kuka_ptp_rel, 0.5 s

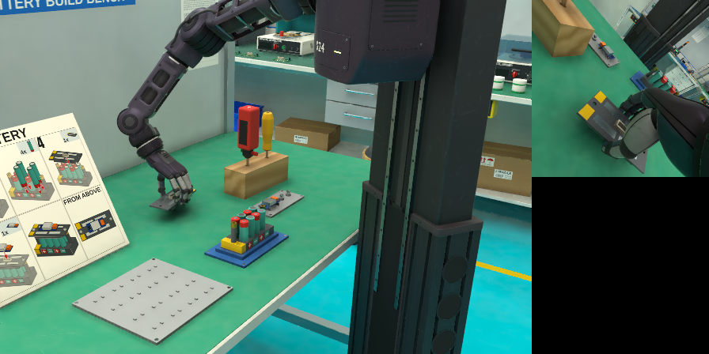R joints 52 58 -107 57 127 -69 -154, 297 -388 40, 0 0 -100, -70 71 0, 45, tips 14 11 105, 18 69 105, 3 69 105, -11 69 102, -23 66 92. Torso joints 834. Base. Camera 656 927 605, -39 -85 -35, -92 40 3

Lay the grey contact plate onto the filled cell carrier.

PTP_REL {A1 2.95, A2 2.23, A3 -1.91, A4 4.13, A5 -0.41, A6 0.22, A7 1.90}
GRIP(30.7)
SET_thumb({thumb_x -1.8, thumb_y -0.6, thumb_z -0.2})
